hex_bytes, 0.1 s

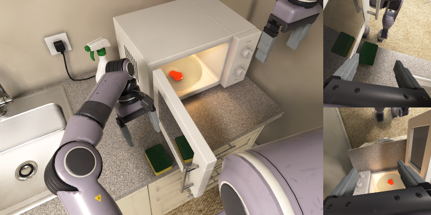R 283 355 464, 0 100 0, -88 0 -47, 94. L -58 602 375, 26 88 -40, -84 0 -55, 84. Camera 767, 0 78 62, 100 0 0

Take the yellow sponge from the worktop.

8008008008008008000007187C08AC80F87B7ED262
